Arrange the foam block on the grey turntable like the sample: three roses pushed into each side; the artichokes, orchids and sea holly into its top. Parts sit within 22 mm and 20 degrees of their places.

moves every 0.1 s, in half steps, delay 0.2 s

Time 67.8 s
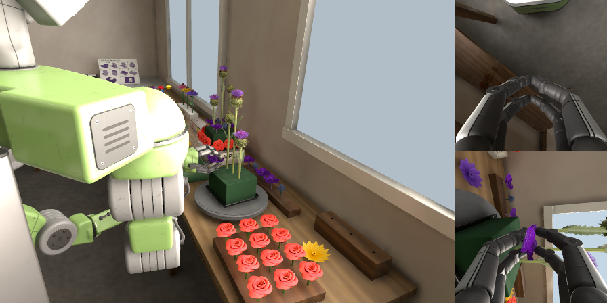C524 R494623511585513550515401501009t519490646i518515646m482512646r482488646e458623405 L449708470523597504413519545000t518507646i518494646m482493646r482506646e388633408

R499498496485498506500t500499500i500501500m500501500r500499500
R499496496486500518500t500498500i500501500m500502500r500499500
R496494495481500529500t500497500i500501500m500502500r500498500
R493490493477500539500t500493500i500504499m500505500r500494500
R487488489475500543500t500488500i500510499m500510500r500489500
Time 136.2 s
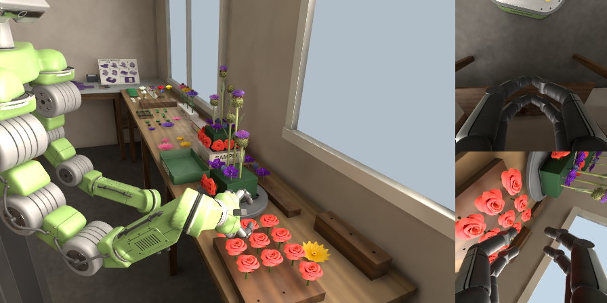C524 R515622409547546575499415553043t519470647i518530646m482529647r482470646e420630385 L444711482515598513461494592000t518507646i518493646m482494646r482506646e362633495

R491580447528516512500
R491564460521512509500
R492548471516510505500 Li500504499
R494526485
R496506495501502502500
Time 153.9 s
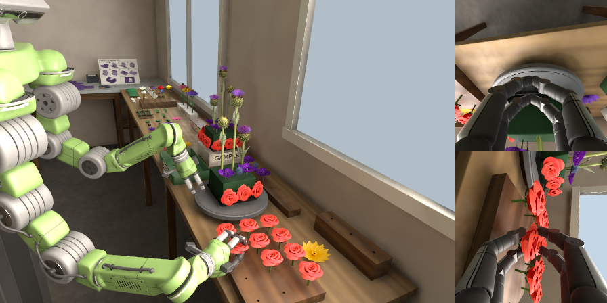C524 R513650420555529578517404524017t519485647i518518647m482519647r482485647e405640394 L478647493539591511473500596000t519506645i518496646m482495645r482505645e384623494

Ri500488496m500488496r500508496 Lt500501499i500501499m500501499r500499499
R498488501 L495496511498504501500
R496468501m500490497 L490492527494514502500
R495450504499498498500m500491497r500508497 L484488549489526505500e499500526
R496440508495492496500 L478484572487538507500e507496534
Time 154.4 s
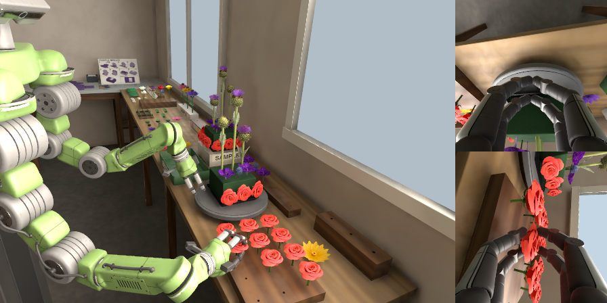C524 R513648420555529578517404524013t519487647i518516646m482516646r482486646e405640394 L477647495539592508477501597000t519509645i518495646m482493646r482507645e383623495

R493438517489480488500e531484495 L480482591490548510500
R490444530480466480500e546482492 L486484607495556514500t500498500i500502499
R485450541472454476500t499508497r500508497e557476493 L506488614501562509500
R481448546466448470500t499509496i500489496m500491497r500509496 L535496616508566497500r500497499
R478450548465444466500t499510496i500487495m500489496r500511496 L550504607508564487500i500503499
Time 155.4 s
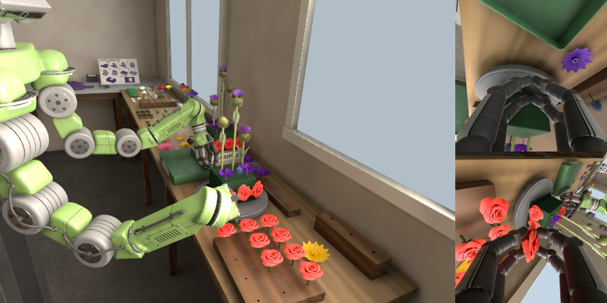C524 R503622440512555583446434552011t520488646i518515646m482514646r482489645e427625395 L488644543532590470567501574000t519509646i518495646m482493646r482507646e405613525

R448492555467450457500 L503500500
R443504554470452455500
R439516559469452454500e470504544 L498498497
R441528565467454455500
R444536573464454457500
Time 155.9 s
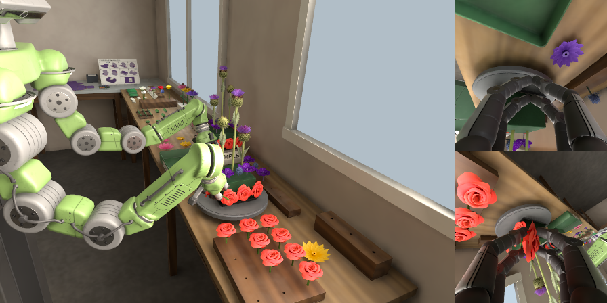C524 R489622455505576565407479531010t520489646i518515646m482514646r482489645e425622406 L490644545534588468571499571000t519508645i518495646m482493646r482507646e406612527

R450544578459452461500 Lr500496499
R457550583456454463500 Lm500504499
R461554590454456467500i501488495m501489496r501508497
R469554590456460470500
R474552580460466475500 Lt500497500
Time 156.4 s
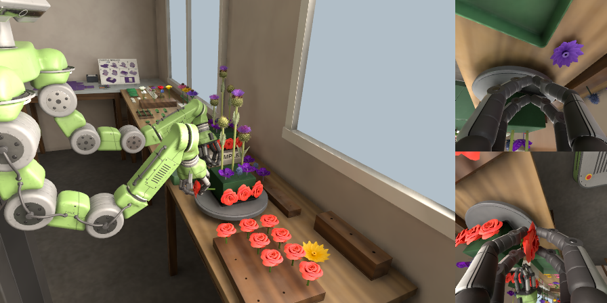C524 R477636476513593535402518488010t520489646i518514646m482514646r482489645e418627423 L490644546534588468571499571000t519508645i518495646m482493646r482506646e406612527

R481544566466474480500 Li500504499
R488534551474482484500t498509496i501488495m501490496r501508497 Lt500497499
R492522533483488490500i501488495m501490496r501508497
R495508511492494496500i501488496m501490496r501508497
Ri501489496m501490496r501508497 Lt500498499
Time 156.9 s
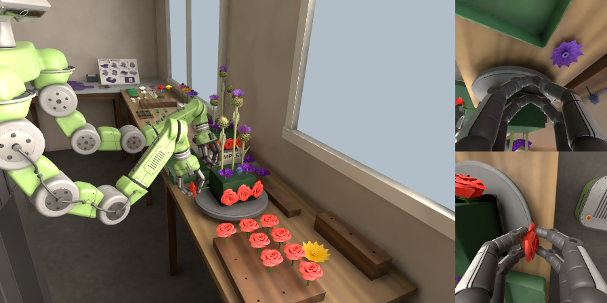C524 R473647492523597511412526460009t519489646i518514646m482514646r482489645e415630438 L490644546534588468570499571000t519508646i518495646m482494646r482507646e406612527

Ri501489496m501490496r501508497
Ri502488495m502490496r502508497
R499498498i502488495m502490496r502508497
Ri502488495m502490496r502508497
Ri502489496m502490496r502508497
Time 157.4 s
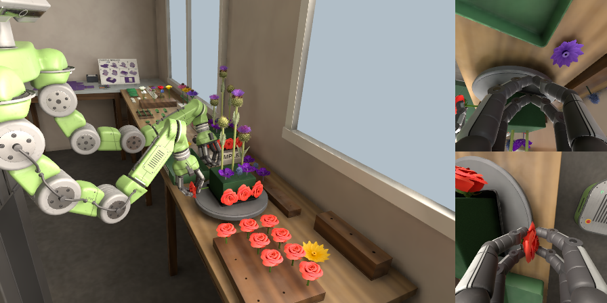C524 R473647492524597511413526459009t519489646i518514646m482514646r482489645e415630438 L490644545534588468571499571000t519508646i518495646m482494646r482507646e406612527

Ri502489496m502490496r502508497
R500498493i502489496m502490496r502508497 L500498493
Ri502489496m502490496r502508497 Li500503498
Ri502489496m502490496r502508497
Ri502488496m502490496r502508497
Ri502488495m502490496r502508497
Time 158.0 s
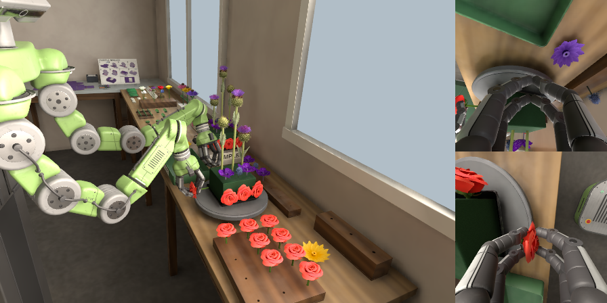C524 R473647492524597511413526459009t519489646i518514646m482514646r482489645e415630438 L490644545534588468571499571000t519508646i518495646m482494646r482507646e406612527

R499498498i502488495m502490496r502508497
R507494500499500506500i502489495m502490496r502508497
R517490503497500512500i502489496m502490496r502508497
R523490508495500511500i502489496m502490496r502508497 Lm500503498
R524496510i502489496m502490496r502508497
R527498510i502489496m502490496r502508497
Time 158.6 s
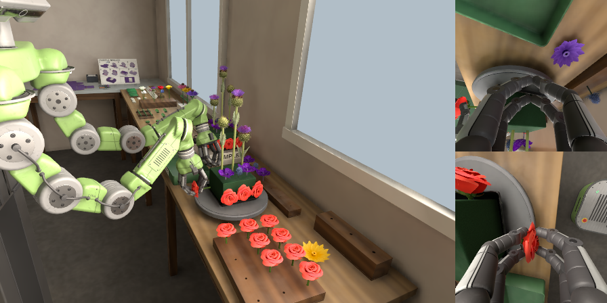C524 R476646493518598508411519458009t519489646i518514646m482514646r482489645e419625441 L490644545534588468570499571000t519508646i518495646m482494646r482507646e406612527

R524498510i502489496m502490496r502508497
R516496505i502489496m502490496r502508497 L498496497
R512496503i502488495m502489496r502507497
Ri502488495m502489496r502507497
Ri502488495m502489495r502507497
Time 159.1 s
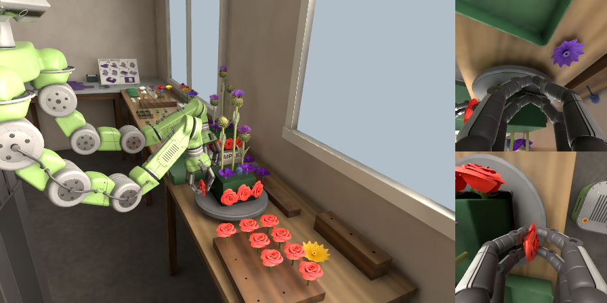C524 R482646496517598508411519458009t519489646i518515646m482515646r482489645e423622443 L490644545534588468571499571000t519508646i518495646m482493646r482506646e406612527

Ri502488496m502489496r502507498 Li500504499
Ri502488495m502489496r502507497
Rt499507497i502490497m502491497r502506498
R498496497503500498500t499503499i501496499m501497499r501502499
R498496497505502496500t500499500i500501500m500501500r500499500
R498498497509502489500t500499500i500501500m500501500
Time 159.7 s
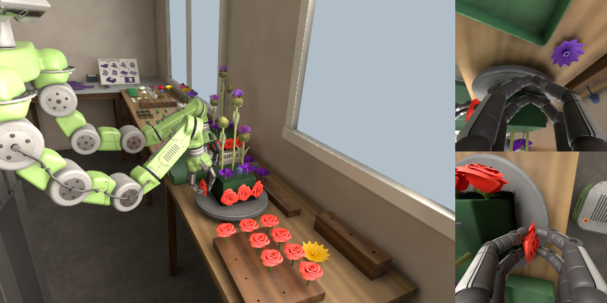C524 R482646496517598508411519458009t519489646i518514646m482515646r482489645e423623443 L490644545534588468571499571000t519508646i518495646m482493646r482506646e406612527

R495498496518500480500t500498500i500502500m500501500r500498500
R493494493526502468500t500498500m500501500r500497500
R491488491533504461500t500494500i500504500m500504500r500494500
R492484489537506456500t500488500i500511500m500512500r500488501
R493480487539506455500t500485500i500516499m500517499r500485501
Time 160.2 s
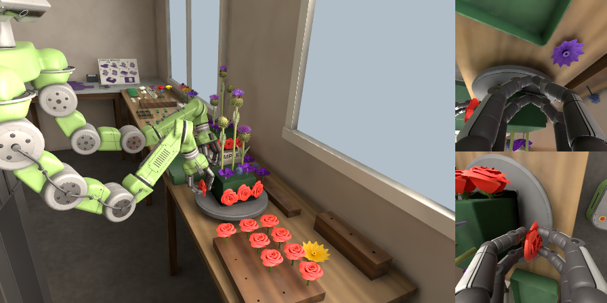C524 R482645496535591523416542465016t519486646i518519646m482519646r482486646e414634434 L490644545534588468571499571000t519508646i518495646m482493646r482506646e406612527

R496486491526504468500i500515499m500516499
Ri500506500m500507500
Ri500498501m500499501
R500500500m500494501r500498500
Rr500499500
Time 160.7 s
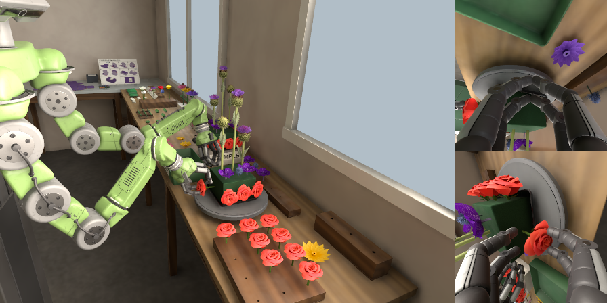C524 R482642494558572539430568479048t519471647i518534646m482536646r482471647e403642425 L490644545534588468571499571000t519508646i518495646m482493646r482506646e406612527

Ri500497500m500494500
R499498498505500496500m500494499
R504498499514504485500i500497499m500494499
R510498500521506478500m500494499 Lm500504499
R517496503518504480500m500493499
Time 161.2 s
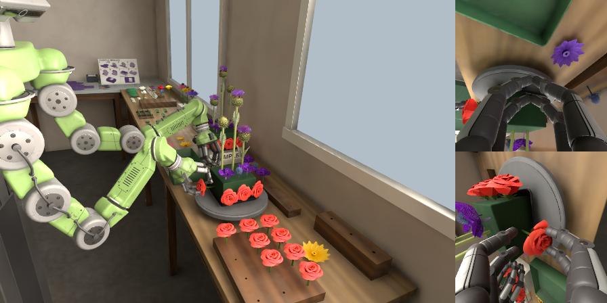C524 R482641495559569541431570481045t519470647i518531647m482533647r482470647e401644422 L490644545534588468571499571000t519508646i518495646m482493646r482506646e406612527

R521496505511502487500
R523498508i500496499m500492499
R523500508i500496500m500491499
R519498506
R512496503i500495500m500490499
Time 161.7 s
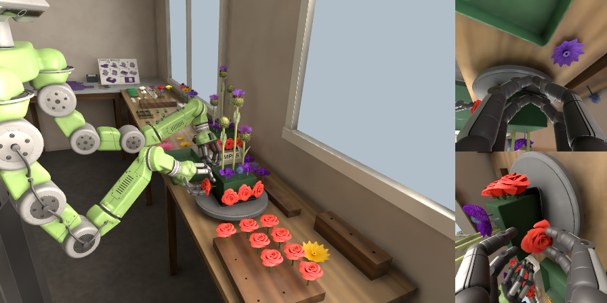C524 R486641496568558546439579490045t519470647i518531646m482533647r482470647e399645420 L490644545534588468570499571000t519508646i518495646m482493646r482506646e406612527

Rm500489499
Li500503498
hold
Rm500490498
Ri500497499m500490498
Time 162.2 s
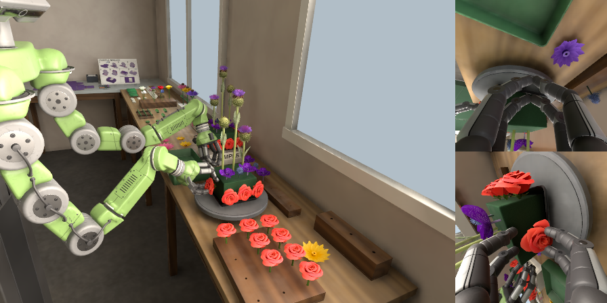C524 R488641497568558545439579490043t519470647i518529647m482531647r482470647e400645421 L490644545534588468571499571000t519508646i518495646m482493646r482506646e406612527

hold
hold
hold
R503498498i500499500
hold
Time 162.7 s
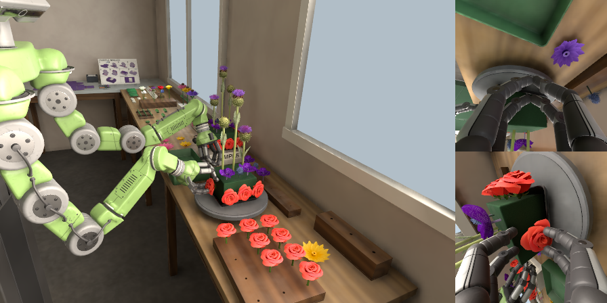C524 R488641497568558546439579490042t519470647i518528646m482529647r482470647e400645421 L490644545534588468571499571000t519508646i518495646m482493646r482506646e406612527

Ri500501500
Ri500502500m500492498
hold
Rm500493498
hold
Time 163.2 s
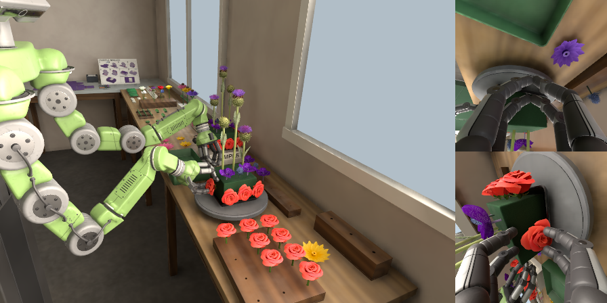C524 R488641497568558546439579490042t519470647i518529646m482528646r482470647e400645421 L490644545534588468571499571000t519508646i518495646m482493646r482506646e406612527

Rm500494499
hold
Rm500495499
Li500504499
Rm500496499
Rm500496500
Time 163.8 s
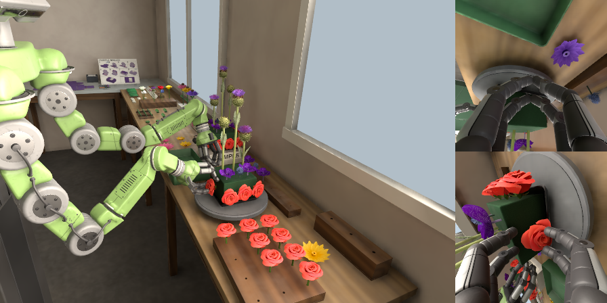C524 R488641497568558546439579490043t519470647i518529646m482528646r482470647e400645421 L490644545534588468571499571000t519508646i518495646m482493646r482506646e406612527

hold
R491496491500502500500m500496500
R475488483m500496500
R471474481507510510500m500499500
R485456483515522524500m500504500
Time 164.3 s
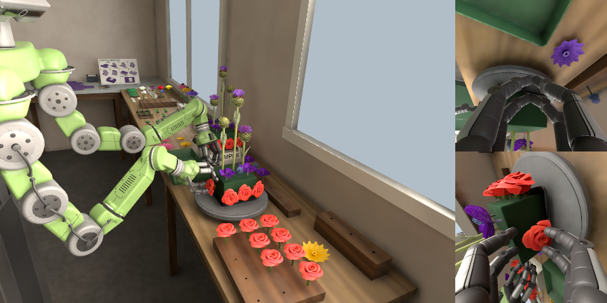C524 R486640496568558545439579491043t519470647i518529646m482525646r482470647e398645420 L491644545534588468571499571000t519508646i518495646m482493646r482506646e406612527

R504440485523530535500
R515430484527536544500
R521430478531540549500m500502500
R524430468532540551500 Lr500497498
R524434455532540551500
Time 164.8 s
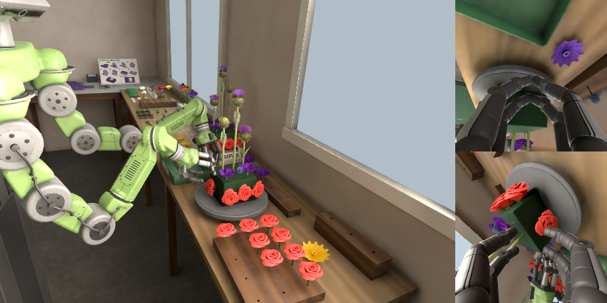C524 R487625491559569541419553526043t519470647i518530646m482529646r482470647e411637429 L490644545534588468570499571000t519508646i518495646m482493646r482506646e406612527

R523438444534538550500
R526446430536536550500 Lm500503498r500497499
R529454414539536551500
R532466395541534549500
R533480379541530547500
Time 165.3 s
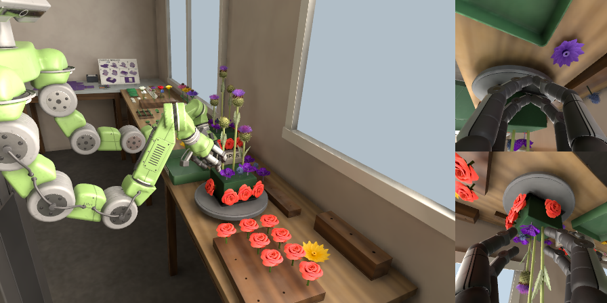C524 R494610475540578548423500564043t519470647i518530646m482530646r482470647e427623424 L490644545534588468571499571000t519508646i518495646m482494646r482507646e406612527

R534500374543526545500
R531522376546524546500
R527546387548522546500
R523568399548520546500
R519586414547518548500
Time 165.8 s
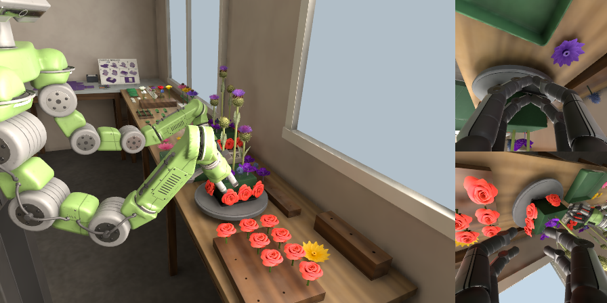C524 R502613444521567571453443567043t519470647i518530646m482530646r482470647e430621400 L490644545534588468571499571000t519508646i518495646m482493646r482507646e406612527

R514600428547516548500
R509602444545512544500
R505592459539510536500
R503576470527508527500
R501560482520506520500
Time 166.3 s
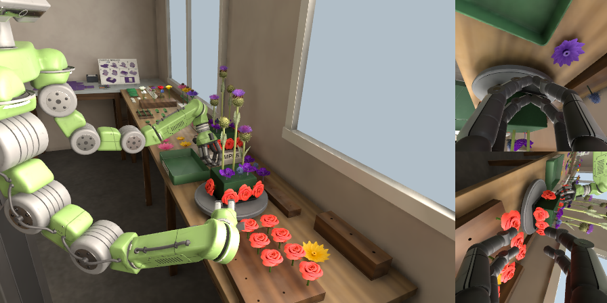C524 R506637426510538592492408538043t519470647i518530646m482530646r482470647e426628388 L490644545534588468570499571000t519508646i518495646m482493646r482507646e406612527

R499536491513504511500 Lm500504499
R496514498504502505500
R497500500
Lr500496499
hold
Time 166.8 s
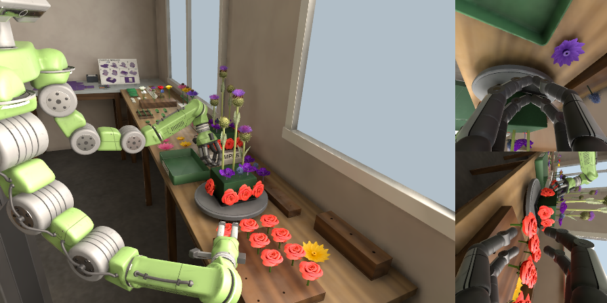C524 R506646424509529595503404529043t519470647i518530646m482530646r482470647e427629387 L490644545534588468571499571000t519508646i518495646m482494646r482507646e406612527

hold
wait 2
R497498502 Li500503498
hold
hold
R497500502r500501500
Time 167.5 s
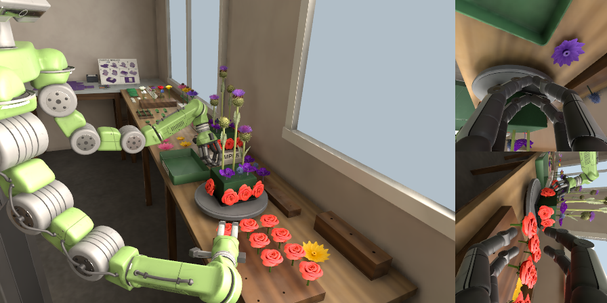C524 R506646424509529595503404529043t519470647i518530646m482530646r482470647e427629387 L490644545534588468571499571000t519508646i518495646m482494646r482506646e406612527

R496504515502498499500t500505500i500496500m500496500r500505500
R494508529
R495512541t500505500i500496500m500496500r500505500
R497514547t500505500i500496500m500496500r500505500
R497514544t500505500i500496500m500496500r500505500
R497510534t500505500i500496500m500496500r500505500 Lr500497498
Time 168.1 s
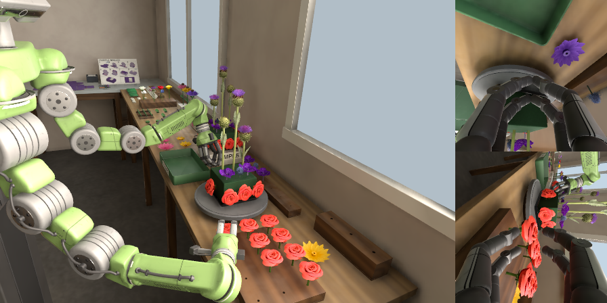C524 R506648431508529595502404529034t519476646i518526646m482526646r482475647e425631390 L490644545534588468571499571000t519508646i518495646m482494646r482506646e406612527

R499506523t500505500i500496500m500496500r500505500
R499502513t500505500i500496500m500496500r500505500
Rt499499500i500496500m500496500r500505500
Ri500496500m500496500r500499500
Ri500496501m500496501r500499500
